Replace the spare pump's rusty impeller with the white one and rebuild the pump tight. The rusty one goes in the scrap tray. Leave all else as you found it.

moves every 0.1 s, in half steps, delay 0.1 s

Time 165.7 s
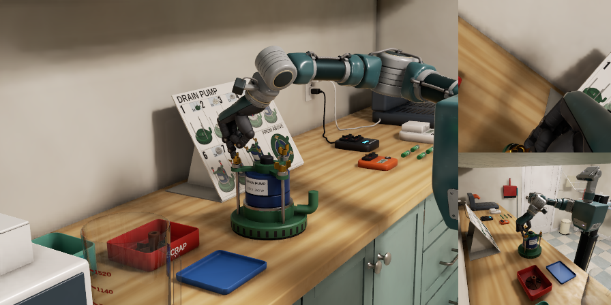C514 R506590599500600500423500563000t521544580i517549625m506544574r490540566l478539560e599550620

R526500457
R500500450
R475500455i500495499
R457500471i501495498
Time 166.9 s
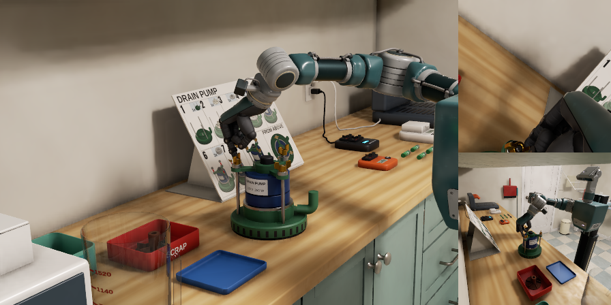C514 R507591599500600500423500563000t521544580i517550625m506544574r490540566l478539560e600550621

Ri500496499
R505500491i500496499
hold
Ri501495498
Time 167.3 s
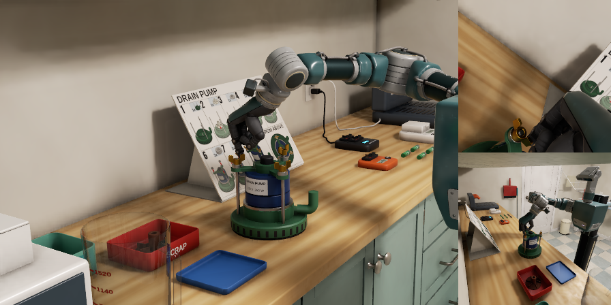C514 R510591597500600500423500564000t521544580i516554626m506544574r490540566l478539560e602549622

R501490496i501494498
R502472494i501493498
R508458497i501492498
R521456500
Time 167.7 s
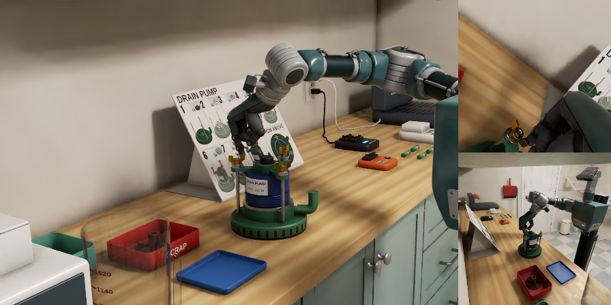C514 R510587597500600500423500564000t521544580i516554626m506544574r490540566l478539560e602549622

R546468508i501494498
R571482519i500499500
R587494524i500502501
R591498523e587504527
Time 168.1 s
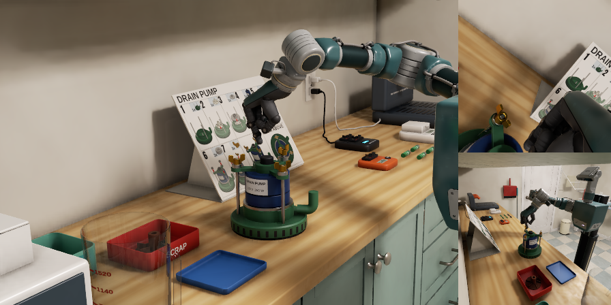C514 R521582599500600500423500563000t521544580i517546624m506544574r490540566l478539560e610546625

R578502517
R556506511
R532508506
R513504500
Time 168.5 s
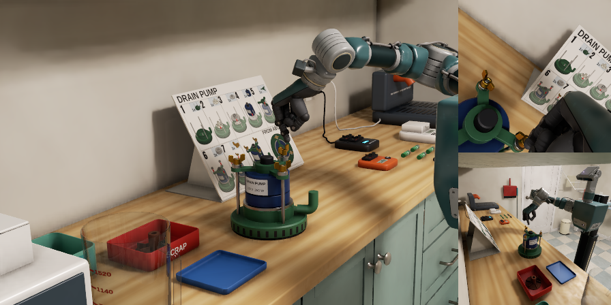C514 R536583603500600500423500563000t521544580i518548625m506544574r490540566l478539560e625548629

hold
hold
R488502505
R477506515
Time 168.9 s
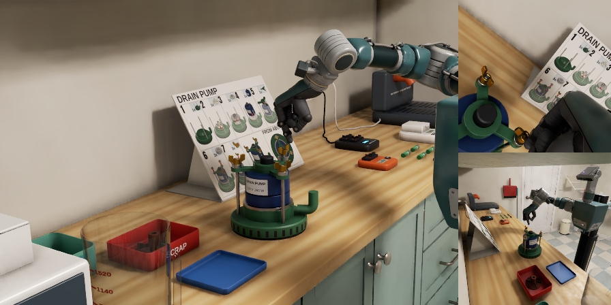C514 R536583604500600500423500563000t521544580i518548625m506544574r490540566l478539560e627548629

R465512525
R464518527
R474524518
R495528506
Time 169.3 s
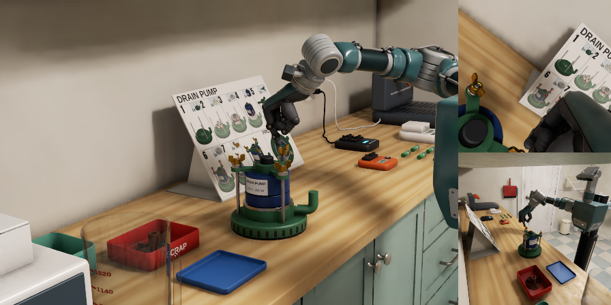C514 R530586609501600500423501563000t521544580i518548625m506544574r490540566l478539560e624550629

R519518506
R537506506
R542500494e540498505
R538500474
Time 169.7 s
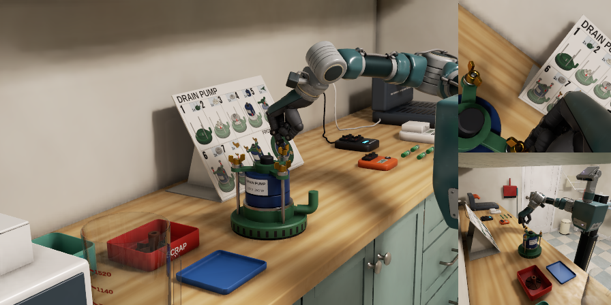C514 R534589611500600500423500563000t521544580i517549625m506544574r490540566l478539560e627552630

R518500457
R498500451
R474500459i500496499
R457498471i500496499
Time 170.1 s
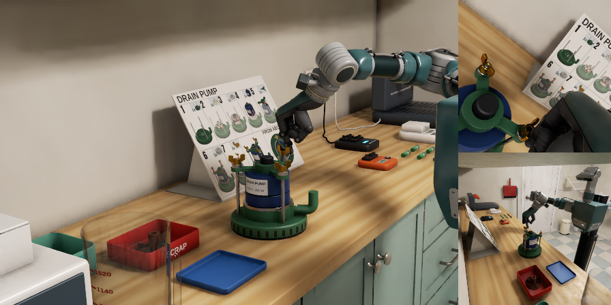C514 R537590604500600500423500564000t521544580i517550625m506544574r490540566l478539560e628551630

R452500498i500497499
R461502522
R486500541
R509498545i499503501
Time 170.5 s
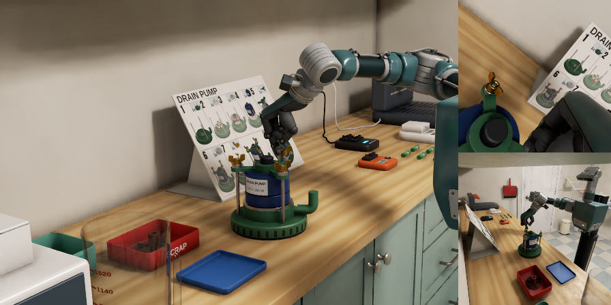C514 R528590605501600500422500563000t521544580i518544623m506544574r490540566l478539560e620551629

R531498532i499503501e543502508
R542500515e544500506
R545500491i499503501e537502506
R537500469e521498503
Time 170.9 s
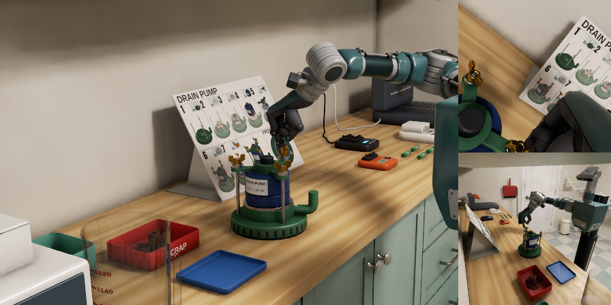C514 R534590611500600500423500563000t521544580i517549625m506544574r490540566l478539560e627552630

R515500452
R490500450i500496499
R469500463
R454498480i501496499
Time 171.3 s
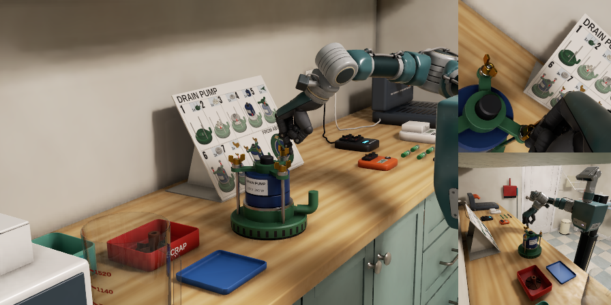C514 R537590603500600500423500564000t521544580i517550625m506544574r490540566l478539560e628551630

R454500508i500498499
R467500530
R492500543i500501500
R515498541i499504502
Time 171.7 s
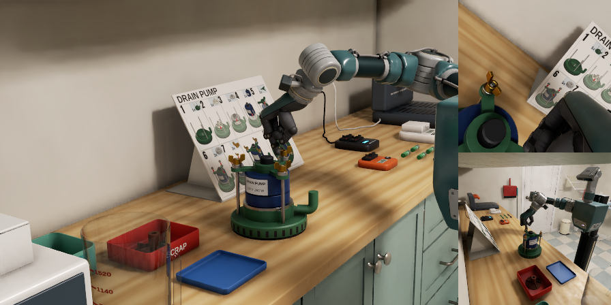C514 R528590606501600500423501563000t521543580i518543623m506544574r490540566l478539560e621551629

R533498526i499505502
R546500508i499503501
R544502482i499502501
R533502462e513494500
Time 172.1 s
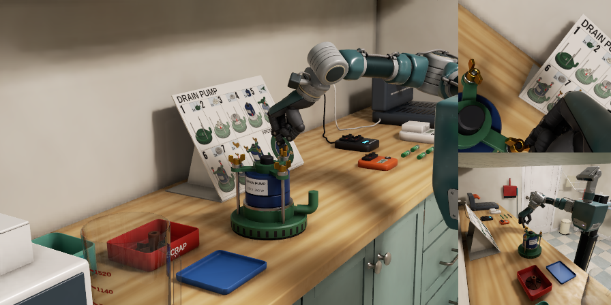C514 R535590610500600500423500563000t521544580i517551625m506544574r490540566l478539560e628553630

R506500450i500497499e489488498
R483498452
R462498468i501496499
R452500488i500498499
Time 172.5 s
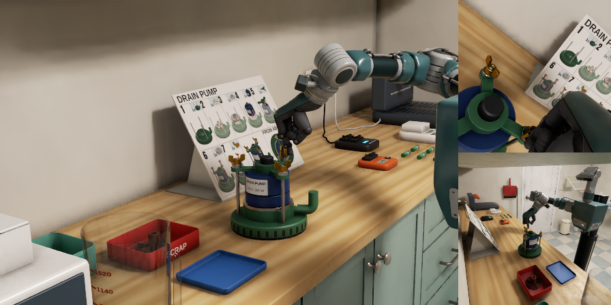C514 R536590603500600500423500564000t521544580i517547624m506544574r490540566l478539560e627551630

R459500515
R474500536
R501500545i499503501
R521500539
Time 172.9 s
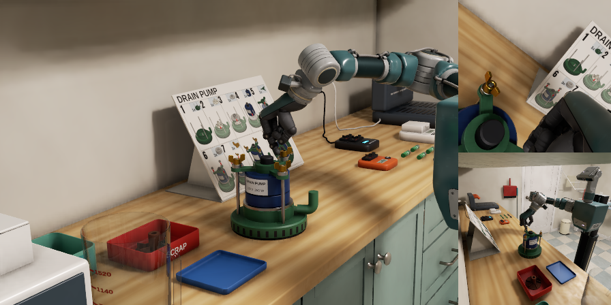C514 R528590606501600500423500563000t521544580i518543622m506544574r490540566l478539560e621551629

R540500518i499503502
R548500499
R542500475i500501500
R525500458i499500500
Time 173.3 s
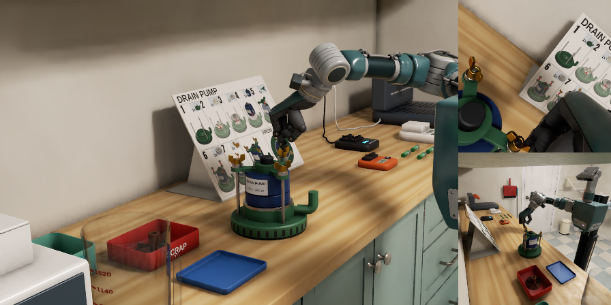C514 R536590610500600500423500564000t521544580i517549625m506544574r490540566l478539560e629553630

R499500449i500501500e475490495
R475500455e461488493
R458500472i500499500
R453500497
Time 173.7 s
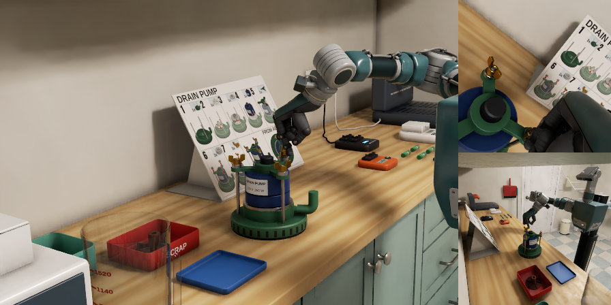C514 R535590602500600500423500564000t521544580i517546624m506544574r490540566l478539560e626551630

R462500523i499503501
R482500540
R509500542i499504501
R527498533
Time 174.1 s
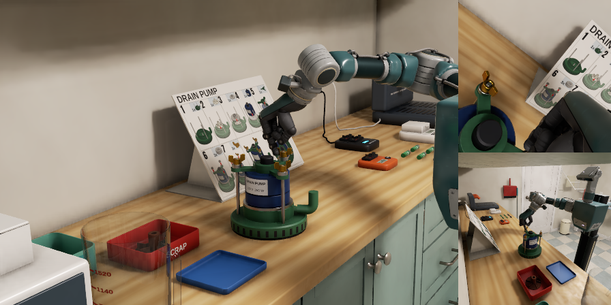C514 R528591607501600500423500563000t521544580i517546624m506544574r490540566l478539560e621552629

R524498518i499504501
hold
Ri499504501
Ri499504501
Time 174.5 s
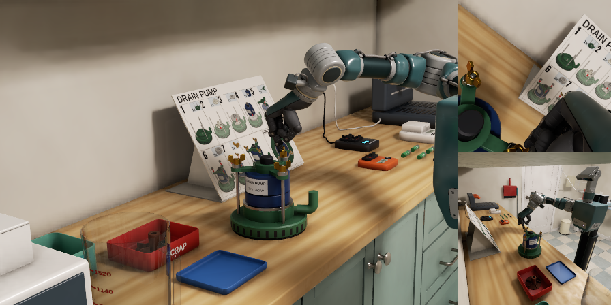C514 R532590611500600500423500563000t521544580i517548625m506544574r490540566l478539560e627553630

R502500494
R507500495
R510500495
R512500495
R512500495
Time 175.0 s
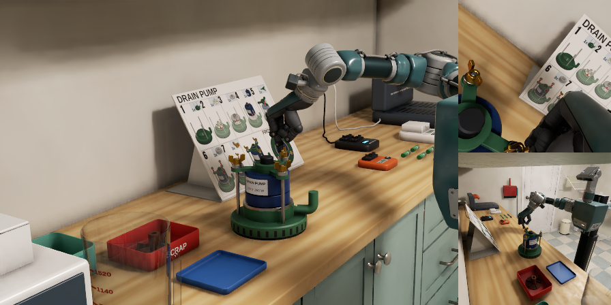C514 R533590611500600500423500563000t521544580i517550625m506544574r490540566l478539560e627553630

R514500493
R514500493i500501500
R512500492
R512500489i500498499
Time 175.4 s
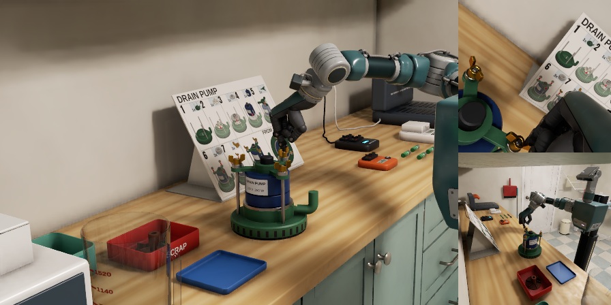C514 R535590610500600500423500563000t521544580i517551625m506544574r490540566l478539560e629553630

R510500488
R510500485i500497499
R509500484i501496499
R507500482i501495499
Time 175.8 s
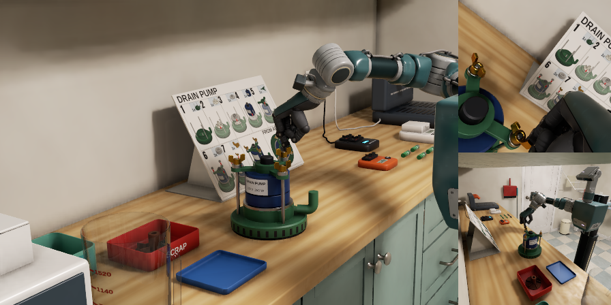C514 R536590609500600500423500564000t521544580i517552626m506544574r490540566l478539560e630553631

R504500483
R503500481i501494498
R501500480e494494498
R500502479i501490497e496496499
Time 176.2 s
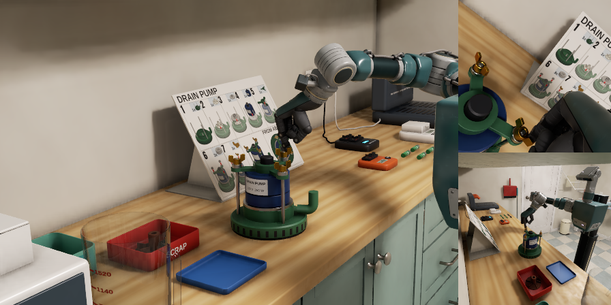C514 R537590608500600500423500564000t521544580i516557627m506544574r490540566l478539560e629553630

R497502476i502487496e491496498
R494500476i502486496
R500498497500500500500i503484495
hold
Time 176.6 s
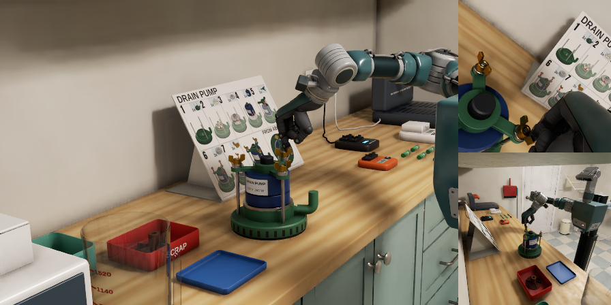C514 R537590607500600501424500565000t521544580i516558627m506544574r490540566l478539560e628551630

Ri502485495
Ri502485495
Ri503485495
hold
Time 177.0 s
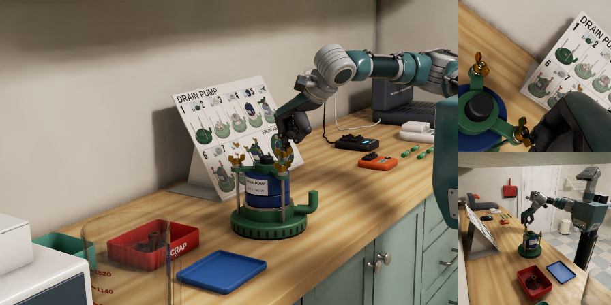C514 R537590607500600501424500565000t521544580i516554626m506544574r490540566l478539560e629552630

R499498492i503482493
R500494497499494502500i502482493
R500482500497494500500i501482492
R500462494497498500500i500483492
